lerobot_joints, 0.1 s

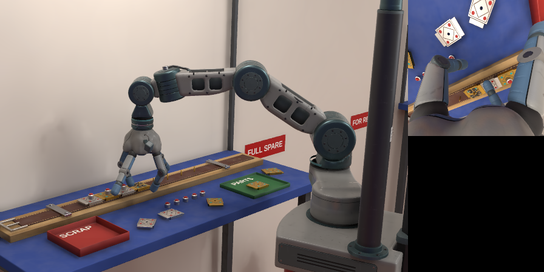R joints 63 -89 50 55 -1 75 28, 594 75 68, 0 0 -100, 100 -3 0, 55, tips 0 -37 157, 124 0 139, 0 37 158, -123 0 139. Torso joints 552. Base. Camera -378 1567 703, 45 -85 -27, -88 -47 2
{"j1.pos": 63.5, "j2.pos": -89.2, "j3.pos": 49.7, "j4.pos": 54.8, "j5.pos": -0.6, "j6.pos": 75.3, "j7.pos": 28.1, "grip.pos": 34, "thumb_x.pos": 0.0, "thumb_y.pos": -36.8, "thumb_z.pos": 157.2, "index_x.pos": 123.6, "index_y.pos": 0.0, "index_z.pos": 138.6, "middle_x.pos": 0.0, "middle_y.pos": 37.3, "middle_z.pos": 157.7, "ring_x.pos": -122.5, "ring_y.pos": 0.0, "ring_z.pos": 139.5, "t1.pos": 552.1, "forward.pos": 0.0, "left.pos": 0.0, "turn_left.pos": 0.0}

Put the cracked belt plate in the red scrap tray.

{"j1.pos": 61.3, "j2.pos": -81.8, "j3.pos": 52.2, "j4.pos": 50.7, "j5.pos": -0.7, "j6.pos": 76.9, "j7.pos": 30.8, "grip.pos": 34, "thumb_x.pos": 0.0, "thumb_y.pos": -36.9, "thumb_z.pos": 157.2, "index_x.pos": 123.7, "index_y.pos": 0.0, "index_z.pos": 138.4, "middle_x.pos": 0.0, "middle_y.pos": 36.9, "middle_z.pos": 157.4, "ring_x.pos": -123.4, "ring_y.pos": 0.0, "ring_z.pos": 138.6, "t1.pos": 553.7, "forward.pos": 0.0, "left.pos": 0.0, "turn_left.pos": 0.0}
